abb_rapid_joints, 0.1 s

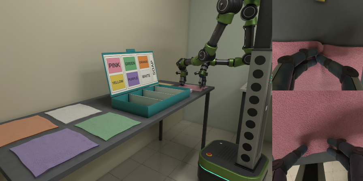R joints -19 -13 103 38 -81 102, 357 -58 31, 0 -2 -100, 8 -100 2, 40, tips 0 -30 146, 12 28 147, -12 26 147. L joints -23 21 61 38 -66 107, 550 -43 18, 0 1 -100, 8 -100 -1, 0, tips 0 5 141, 12 -8 144, -12 -7 144. Torso joints 704. Base. Camera -414 1591 399, 69 -69 -23, -71 -71 0
T_ROB_R: MoveAbsJ [-19.1,-12.5,102.9,37.9,-81.4,101.5], vmax, fine, tool0;
T_ROB_R: g_MoveTo 39.6;
T_ROB_R: Set_thumb [0.0,-29.7,145.7];
T_ROB_R: Set_index [11.5,27.8,146.5];
T_ROB_R: Set_middle [-11.5,26.2,146.7];
T_ROB_L: MoveAbsJ [-23.0,21.0,60.8,37.6,-66.2,107.1], vmax, fine, tool0;
T_ROB_L: g_MoveTo 0.0;
T_ROB_L: Set_thumb [0.0,5.5,141.1];
T_ROB_L: Set_index [11.5,-8.3,144.3];
T_ROB_L: Set_middle [-11.5,-7.4,144.1];
Set_torso [704.0];
Set_base [0.0,0.0,0.0];

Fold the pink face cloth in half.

T_ROB_R: MoveAbsJ [-19.2,-12.6,103.3,37.8,-81.6,101.7], vmax, fine, tool0;
T_ROB_R: g_MoveTo 49.5;
T_ROB_R: Set_thumb [0.0,-33.8,145.8];
T_ROB_R: Set_index [11.5,33.2,146.7];
T_ROB_R: Set_middle [-11.5,32.9,146.8];
T_ROB_L: MoveAbsJ [-23.0,21.0,60.7,37.6,-66.2,107.0], vmax, fine, tool0;
T_ROB_L: g_MoveTo 0.2;
T_ROB_L: Set_thumb [0.0,-14.3,129.2];
T_ROB_L: Set_index [11.5,9.7,135.3];
T_ROB_L: Set_middle [-11.5,9.2,135.3];
